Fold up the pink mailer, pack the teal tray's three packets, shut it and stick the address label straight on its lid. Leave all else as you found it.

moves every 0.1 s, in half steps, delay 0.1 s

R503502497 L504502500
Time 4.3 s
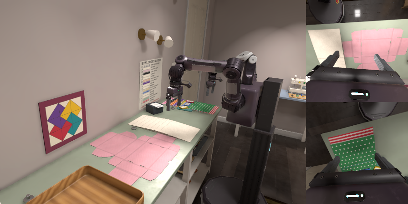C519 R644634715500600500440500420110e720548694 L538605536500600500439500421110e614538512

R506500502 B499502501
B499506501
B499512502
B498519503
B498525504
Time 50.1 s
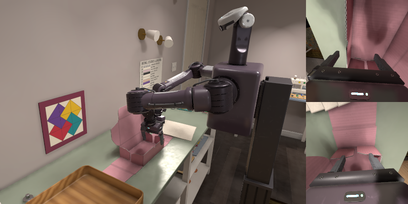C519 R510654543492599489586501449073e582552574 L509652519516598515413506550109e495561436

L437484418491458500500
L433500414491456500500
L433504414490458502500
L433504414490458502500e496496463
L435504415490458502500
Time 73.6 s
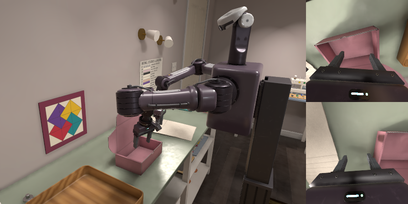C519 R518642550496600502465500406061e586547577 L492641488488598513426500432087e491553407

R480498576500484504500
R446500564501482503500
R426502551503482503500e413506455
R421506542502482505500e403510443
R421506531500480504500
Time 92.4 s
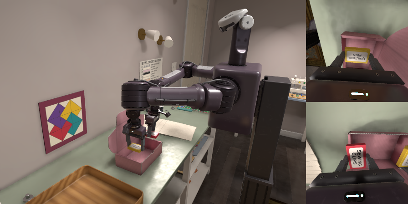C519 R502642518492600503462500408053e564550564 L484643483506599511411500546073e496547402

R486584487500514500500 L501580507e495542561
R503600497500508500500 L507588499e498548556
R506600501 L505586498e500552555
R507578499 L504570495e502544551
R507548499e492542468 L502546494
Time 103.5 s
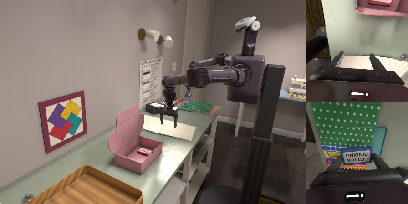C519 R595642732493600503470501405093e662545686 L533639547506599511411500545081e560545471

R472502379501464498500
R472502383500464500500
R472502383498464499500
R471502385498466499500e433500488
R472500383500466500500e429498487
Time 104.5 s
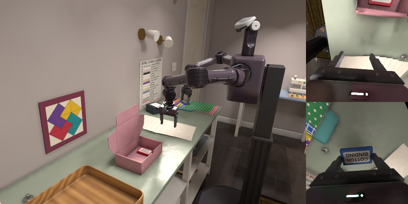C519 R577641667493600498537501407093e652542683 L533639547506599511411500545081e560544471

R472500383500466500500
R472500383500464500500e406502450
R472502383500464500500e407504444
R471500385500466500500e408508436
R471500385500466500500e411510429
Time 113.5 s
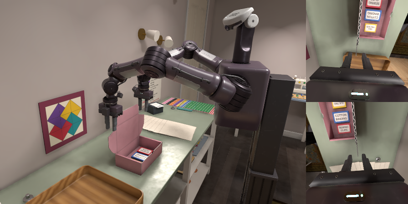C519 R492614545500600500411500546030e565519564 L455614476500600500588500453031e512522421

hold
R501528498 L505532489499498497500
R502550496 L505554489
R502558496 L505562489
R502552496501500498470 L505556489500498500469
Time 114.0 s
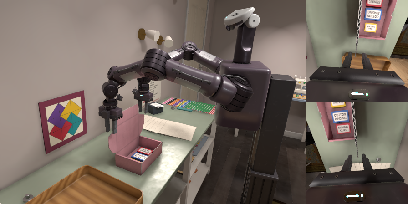C519 R491619545500600500412500547030e563522563 L455619475501600500588499453031e511525421

R504532495 L507536488
R507512494500500500500
hold
hold
hold
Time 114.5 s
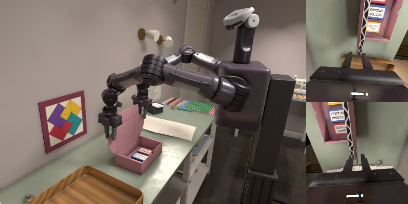C519 R491626544500600500411500546016e561526563 L454626475500600500589500454024e510528421

R505502498
hold
R506502496500504500500 L508506491499496497500
R511502494500520500500 L515506487499478497500
R517502490500538500500 L522506485498460499500
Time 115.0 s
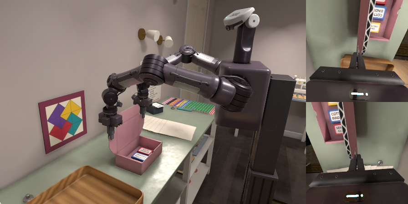C519 R491626544501600500412501547001e561526563 L455626475500600500589500455002e510529422

R520502485502546501500 L526506485498454499500
R521502483500548500500 L528506486499452497500
R519502482500548500500 L529506489499452497500
R516502483500548500500 L530504491499454497500
R514502482500548500500 L528504495499454497500
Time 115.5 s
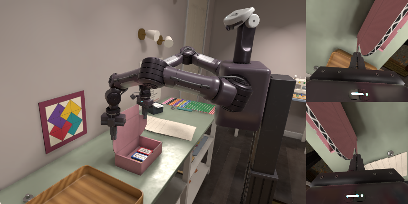C519 R494626541500600500438500578001e563528566 L459626474500600500600500495002e509531416

R513502480500548500500 L526504496499452497500
R511502479500548500500 L525504498499452497500
R510502478500548500500 L524504500499452497500
R508500477500548500500 L523504501499452497500
R505500478500548500500e477512473 L521504502499452497500e496516550
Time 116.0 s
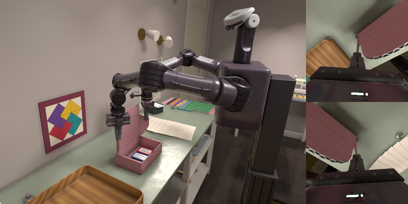C519 R497626537500600500479500598001e563532568 L464626475500600500592500539002e509533412

R503502477500548500500e477504468 L521504502499452497500e497508553
R501502477500548500500 L520504504499452497500
R501502478500548500500 L517504505499454497500
R499502478500548500500e477506468 L517504507499452497500
R498502480500546500500 L516504509501452498500
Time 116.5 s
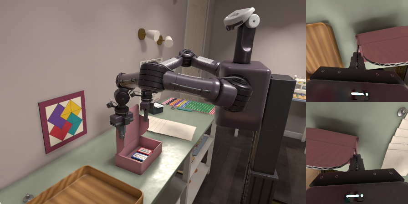C519 R496626532500600500525500597001e561533565 L468626477500600500566500575002e508534413

R500502480502544501500 L517506507502456501500
R511508481506528511500 L520510498507472509500
R525514483513508521500 L525516487513490521500
R531516483515500526500 L528520481514500523500
R529518484515500526500 L528520481513500525500
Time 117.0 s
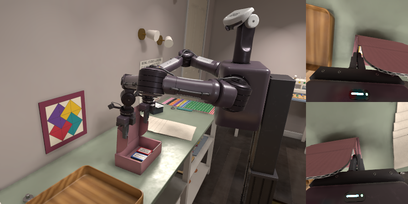C519 R497627527491599505552501585001e561532566 L472627479490599504540500592001e509537406

R524520484515502526500 L525522483515500526500
R523522486515502526500 L524524484515500526500
R523524486515500526500 L524526484515500526500
R523524486515500526500 L522526485515500526500
R523526486515502526500 L522526485516500524500
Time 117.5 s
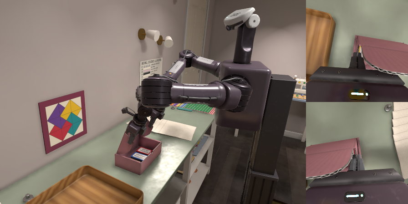C519 R504633524465592518552503586001e562534567 L479633476465592518540498591001e512541391

R522528485515502526500 L521528487516500524500
R521530487515502526500 L518530488515500526500
R519528486514502523523e473530462 L516528489512500523500
R514518489510500513500 L510518491507500514500
hold
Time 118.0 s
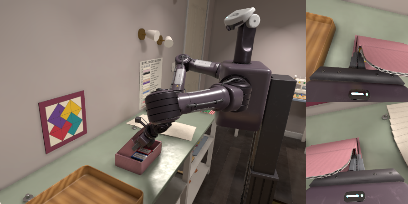C519 R508640522443577529551505586001e554540557 L484640473443577529541495591001e516549381

hold
R505502498
hold
R509496493
R525474483
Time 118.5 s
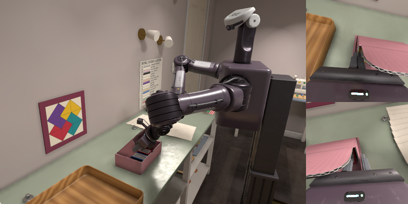C519 R509640522442575530551505586024e553541556 L484640473442576530541496591001e517550381

R541454481498502499500e506464501 L502504494
R555464515496508494500e525446528 L504508495505500504500
R558480552490518487540e551460574 L508512492505500509500
R548480560479534478540e568476599 L505510493504500506500
R534472547469546471540e575476594
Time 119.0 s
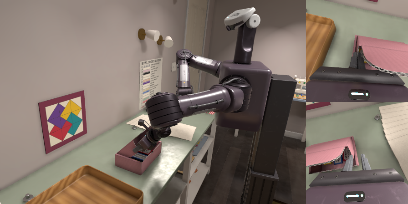C519 R519632526447579531556506582024e557531559 L484641473439573531541495591001e517551380

R520462530466552468540e564466563
R504452515467552466540e548468536
R494444504465552465540e533470519
R492442499465552465540e520478509
R488444493465552465527e501484492
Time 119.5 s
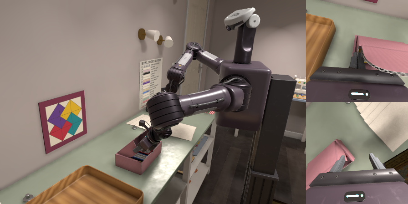C519 R523621535487597518589504545083e573520574 L484642473439573532541495591001e517551379

R483452484465552465500e481496479
R473466467465552465500e459506463
R468486449467552466500e443524456
R467502440467550466500
R471512435465550465500
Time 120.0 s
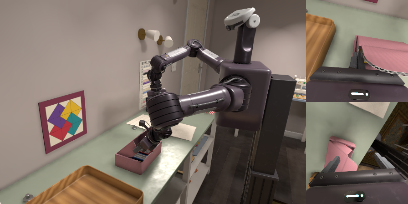C519 R515610529520597483598480499110e571518570 L484642473439572532541495591001e517551379

R473516436465552465500e444562463
R473516436467552466500e451564463
R470516434468548469500e454574465
R468520429471542472500
R473536421483524484500
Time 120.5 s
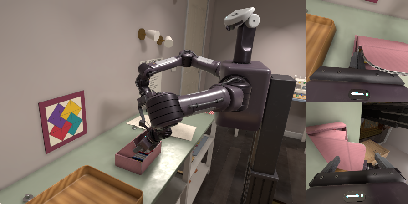C519 R505612513530575441577445468110e562535567 L484642473439572531541495591001e517551379

R487552416494508493500
R502548431
R514534458
R517520481
hold
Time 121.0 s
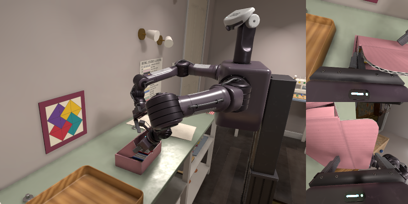C519 R499622496528568433568436464110e556548561 L484642473439572532541495591001e517551379

R513508495500500500500
hold
hold
R508512497500500496500
R505516498 L502504496500500500523
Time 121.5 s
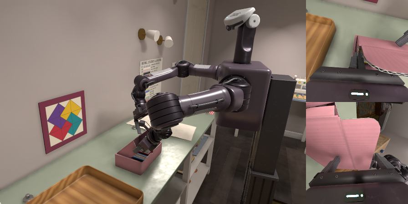C519 R499622496527569433569438464109e556549562 L485642473439572532541495591001e517551379

R508514497
hold
hold
hold
hold
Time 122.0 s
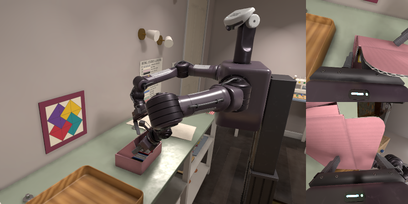C519 R498624496528568432569437464110e555549560 L484642473439572532541495591024e517551379

L505498493
L522478484
L535460469499502502540
L508470442499500502540
L472494420501500498540e549506436
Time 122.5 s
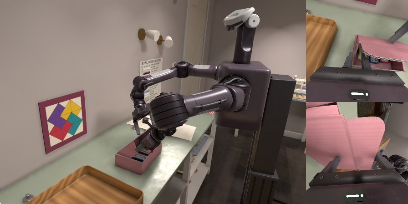C519 R498624496528568432569437464110e555549560 L489637470439572532542495591024e520549375

L449508417501504487540e549506447
L438514427499506478540
L425514461499508473540
L416518492499508471530
L417520521499508471500
